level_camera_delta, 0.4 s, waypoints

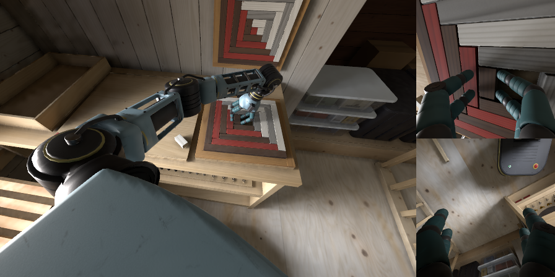R 433 342 -88, 0 100 0, -79 0 61, 112, tips 19 -66 131, 19 66 131, -19 66 131, -19 -66 131. L 137 504 466, -32 95 4, 94 32 -12, 35, tips 18 25 131, 19 -26 131, -19 -26 131, -19 25 131. Base. Head 38 55. Camera 552, 0 82 57, 100 0 0

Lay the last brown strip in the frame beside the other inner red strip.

R500500500t500500500i500500500m500500500r500500500 L496500500500500500499t500500500i500501500m500500500r500501500 B500500500 E499500
